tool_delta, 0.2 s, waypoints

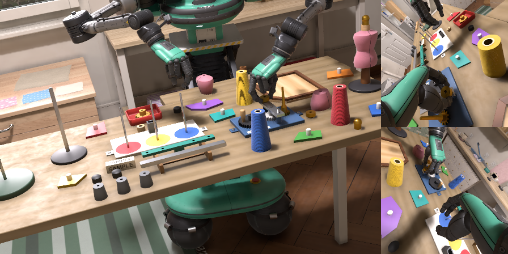R -110 530 1481, 0 100 0, 78 0 -63, 30, tips 15 24 125, 24 69 125, 6 69 126, -10 40 66, -22 39 60. L 143 607 1455, -1 100 0, 95 1 32, 21, tips 16 -29 124, 24 -65 125, 6 -66 125, -10 -42 57, -22 -42 51. Camera 671, -6 42 91, 99 14 0

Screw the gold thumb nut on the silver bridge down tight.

R500500500500500500501t500500500m500500500r500500500l500500500 L500499500500500554485t500484495i499508498m500508497r500499499l500500500
